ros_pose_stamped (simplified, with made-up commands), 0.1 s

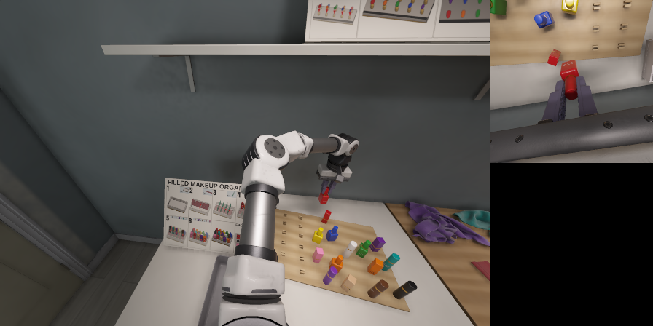R 801 -288 213, 1 0 -100, -2 100 0, 17. Base. Camera 258 9 711, 82 8 -57, 10 -99 0
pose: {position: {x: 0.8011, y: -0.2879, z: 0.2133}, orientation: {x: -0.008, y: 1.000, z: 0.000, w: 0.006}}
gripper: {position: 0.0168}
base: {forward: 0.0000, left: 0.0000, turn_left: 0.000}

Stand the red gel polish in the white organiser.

pose: {position: {x: 0.8159, y: -0.2361, z: 0.2113}, orientation: {x: -0.002, y: 1.000, z: 0.000, w: 0.004}}
gripper: {position: 0.0000}
base: {forward: -0.0001, left: -0.0002, turn_left: 0.000}
